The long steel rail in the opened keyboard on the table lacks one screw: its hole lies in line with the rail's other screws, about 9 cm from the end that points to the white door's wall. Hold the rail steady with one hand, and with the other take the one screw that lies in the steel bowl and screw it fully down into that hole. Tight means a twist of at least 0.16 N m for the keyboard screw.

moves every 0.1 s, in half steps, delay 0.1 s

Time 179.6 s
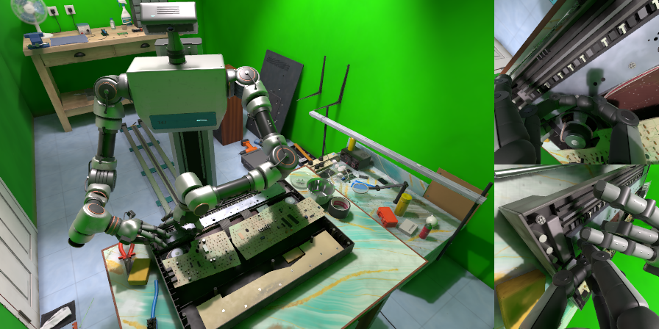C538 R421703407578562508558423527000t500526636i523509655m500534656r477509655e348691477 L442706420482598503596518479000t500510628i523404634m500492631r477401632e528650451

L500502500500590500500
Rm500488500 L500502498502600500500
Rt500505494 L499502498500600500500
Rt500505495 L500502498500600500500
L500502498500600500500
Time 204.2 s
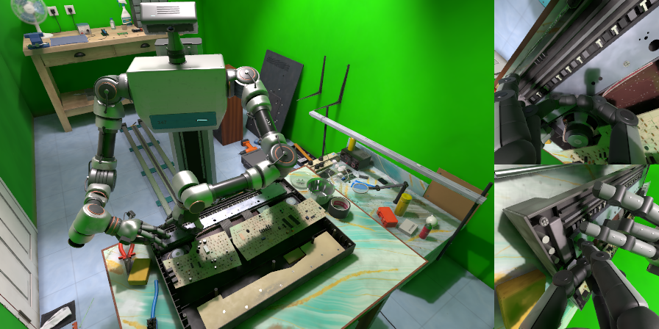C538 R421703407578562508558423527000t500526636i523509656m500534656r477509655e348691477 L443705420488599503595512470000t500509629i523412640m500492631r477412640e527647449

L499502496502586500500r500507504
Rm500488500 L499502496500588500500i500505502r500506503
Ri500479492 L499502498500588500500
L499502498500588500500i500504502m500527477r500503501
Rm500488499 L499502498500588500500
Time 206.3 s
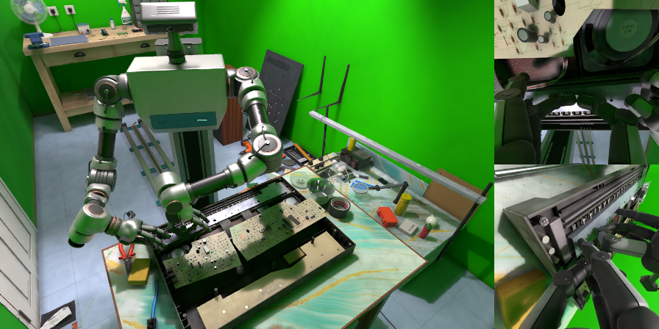C538 R421703407578562508558423527000t500527635i523509656m500534655r477509655e348691477 L443705420512599504405512470000t500509630i523422645m500492631r477420644e515632440

Lt500502500m500498500r500499500
Rt500505496 Lt500503500m500497500r500501500
Lt500504500m500496500r500501500
Lt500506500i500490495m500494500r500495497
Li500486492m500495499r500488493
Li500482488r500484490
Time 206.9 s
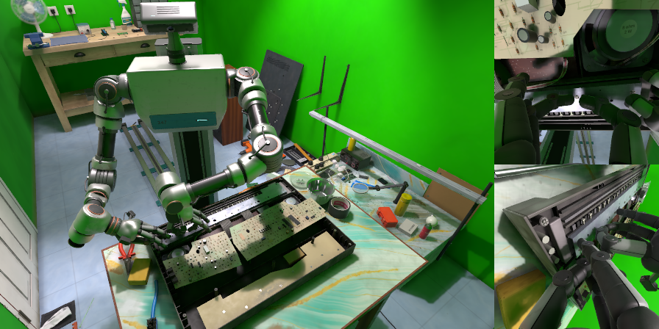C538 R421703407578562508558423527000t500527635i523509656m500534655r477509655e348691477 L443705420512599503405512471009t500514629i523418643m500487631r477417642e515632440

Li500485489r500486491
Rt500505495 Li500489492r500490493
Rm500488500 Lr500493495
L500500498500478500500i500496497
Ri500478493 L500496498500438500500r500498498
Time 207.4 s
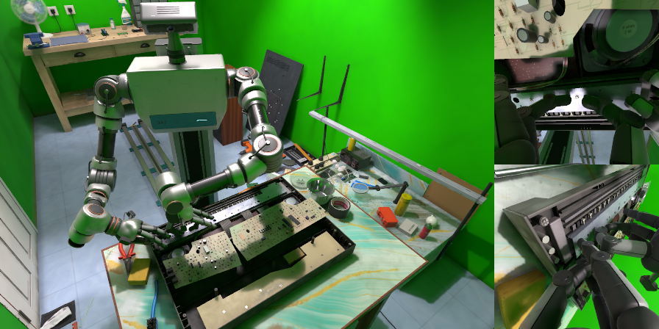C538 R421703407578562508558423527000t500526635i523509656m500534656r477509655e348691477 L443705420511599504406512469014t500517629i523399630m500485631r477399630e515632440

Rm500488499 L500496498502410500500
Rt500506495i500478492m500487499 L500496498502400500500r500498498
Ri500480493m500488499 L500498498500398500500t500500499r500497497
L500500498500400500500
Ri500479492 L500502498500400500500
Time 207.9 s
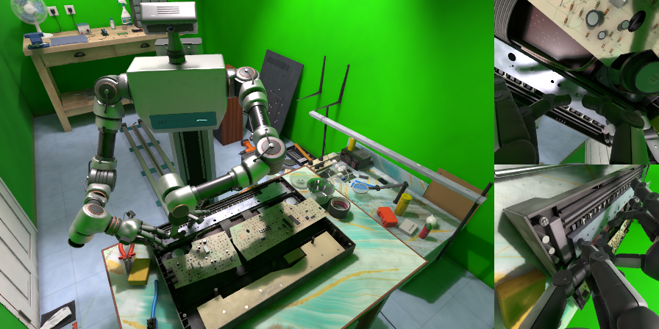C538 R421703407578562508558423527000t500526636i523509656m500534656r477509655e348691477 L443704420504599511462512408014t500517629i523397629m500485631r477400631e519637442

L500502498500400500500
Rm500488498 L502502500502400500500
Rt500506496 L502500500502400500500
L500502500500400500500
Rt500506496m500488499 L500504498500400500500
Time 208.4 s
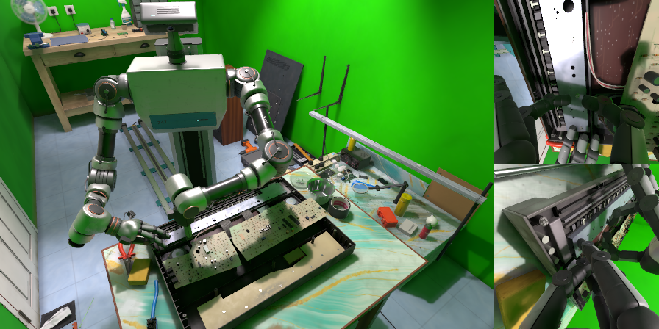C538 R421703407578562508558423527000t500526636i523509655m500534655r477509655e348691477 L444704420493599510552512416013t500516628i523397629m500485631r477400631e525642446

Rt500505495 L499506498500400500500
L500506500500400500500
Rm500487500 L500506500502422500500
Ri500479493 L500506500502464500500
L499504498500492500500
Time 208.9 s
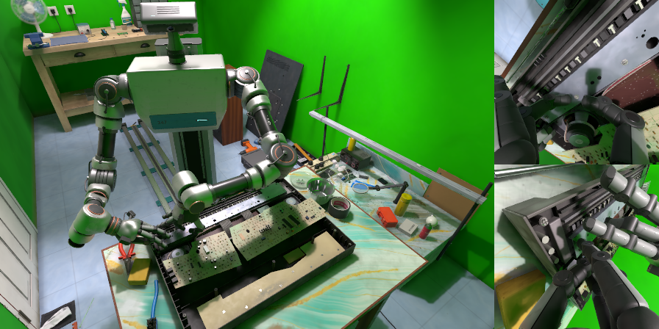C538 R421703407578562508558423527000t500527635i523509655m500534656r477509655e348691477 L443705420488599502597512480014t500516628i523397629m500485631r477400631e528647449

Rm500488499
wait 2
Rm500488499 Lt500496500m500505500r500498498
hold
Lt500496500m500505500
Lt500496501m500505500
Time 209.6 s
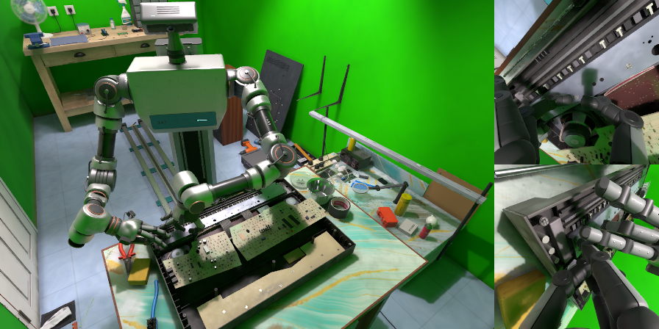C538 R421703407578562508558423527000t500526635i523509656m500534656r477509655e348691477 L443705420488599502597512481009t500514628i523397629m500488631r477400632e527647449

Lm500505500
Rt500506496 Lt500497500m500505500
Ri500479492 Lt500496500m500501500
Rm500488498 Lt500495500
Rm500488499 Lt500497498m500506497
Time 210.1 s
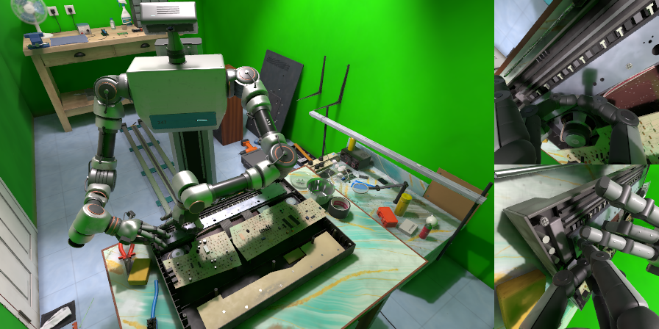C538 R421703407578562508558423527000t500527636i523509655m500534655r477509655e348691477 L443705420488599502597512481000t500510630i523397629m500492631r477400632e527647449

Rt500505495 Lt500492493i500503502m500517488r500500499
Lt500487488i500506505m500526479r500503502
Rm500487500 Lt500484487i500506505m500528477r500506504
Li500506505r500505504
Ri500479493 Li500506505r500503502
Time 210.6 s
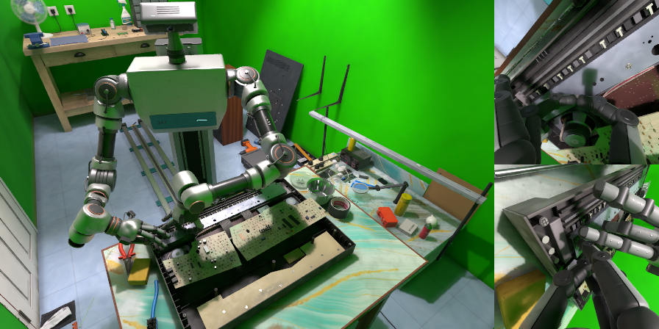C538 R421703407578562508558423527000t500527636i523509655m500535656r477509655e348691477 L443705420488599502597512481000t500510629i523403634m500492631r477409639e527647449

L500502498500520500500i500507505r500501501
Rm500488499 L500502498500554500500i500507505
L500502498500578500500r500502501
L500504498500586500500i500504503r500501501
L500504498500588500500
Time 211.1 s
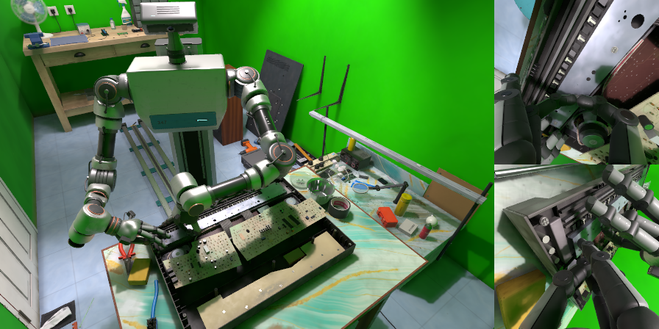C538 R421703407578562508558423527000t500526636i523510656m500534656r477509655e348691477 L443705420490599506581512442000t500510629i523411640m500492632r477411640e526645448

Rm500488499 L500502498500588500500i500501500r500502501
Rt500505496 L501502496500588500500i500499499r500501501
Rm500488498 L501504496500588500500
L499502496500588498500r500502501
Rm500488499 L499502498500588498500r500501500
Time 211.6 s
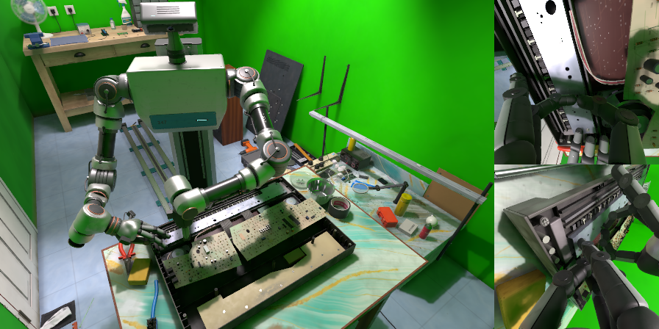C538 R421703407578562508558423527000t500526636i523510656m500534655r477509655e348691477 L443705420498599512512512401000t500510629i523416643m500492632r477412641e522640444

Ri500478492 L499502498500588500500
Rt500505495 L499502498500588500500r500502501
L499502498500586500500m500528476r500504502
L499502498500586500500
L499502498500588500500
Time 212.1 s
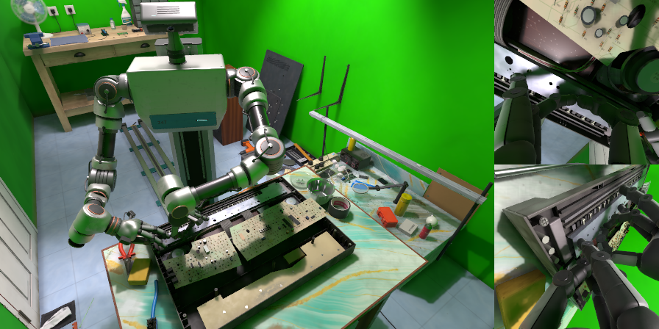C538 R421703407578562508558423527000t500527635i523509655m500534655r477509655e348691477 L444705420509599508429512430000t500510629i523416643m500493632r477417643e516634441

L499502498500588500500r500503502
Rm500489500 L499504498500568500500
L499502498502532500500
L500502498502508500500r500501500
Lr500500499
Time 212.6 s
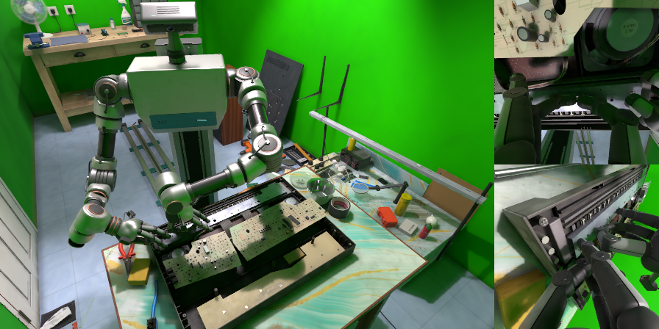C538 R421703407578562508558423527000t500526635i523509655m500534656r477509655e348691477 L443705420512599504405512471000t500510629i523416643m500493632r477418644e515632440

hold
Lt500491494i500498499m500516490r500499500
Rm500488499 Lt500500499i500499500m500501500r500500501
Lt500501500m500499500
Lt500502500m500498500
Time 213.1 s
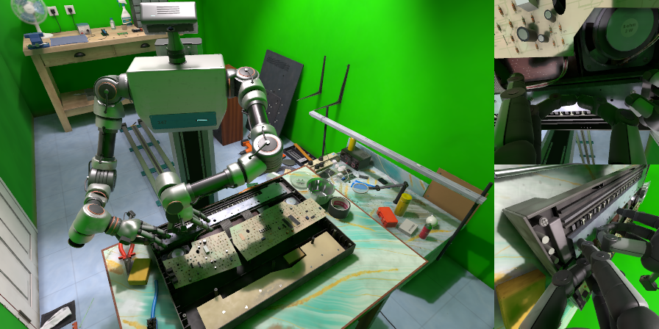C538 R421703407578562508558423527000t500526635i523509655m500534656r477509655e348691477 L443705420511599504405512471000t500510629i523415643m500493632r477417644e515632440

Lt500503500i500501500m500497500
Rt500506496i500479493 Lt500504500i500499500m500496500r500499499
Lt500506500i500491494m500493500r500494496
L499502498t500504500i500487491m500495499r500484489
Rm500488498 Li500486490r500484489
hold
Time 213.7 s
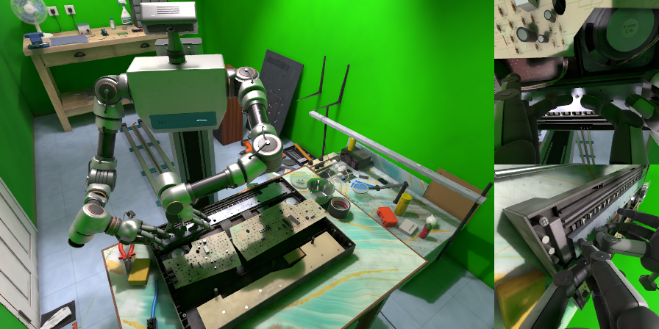C538 R421703407578562508558423527000t500527636i523509656m500534656r477509655e348691477 L443705420512599504405512471011t500515629i523409639m500486631r477412640e515632440

Rm500487499 Li500493494r500493494
Lr500496496
Rt500504495 L500500498500478500500r500497497
Ri500479492m500487500 L500496498500438500500i500498498
L500494498500410500500
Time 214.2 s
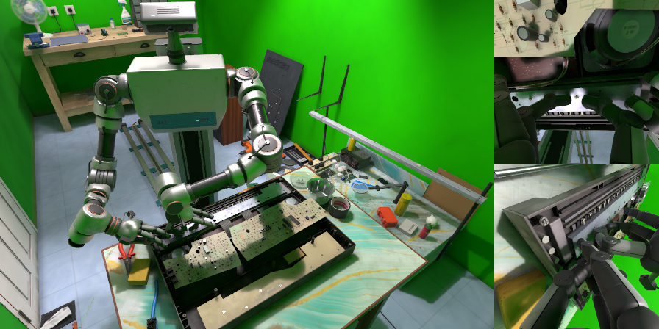C538 R421703407578562508558423527000t500527636i523509656m500534655r477509655e348691477 L443705420511599505410512459013t500516629i523398630m500485631r477399630e516633440

Rm500487500 L501496496500400500500
Rm500487500 L500500498502398500500
Rm500488499 L502500499502398500500
L502500499500400500500
Rm500487498 L500500498500400498500
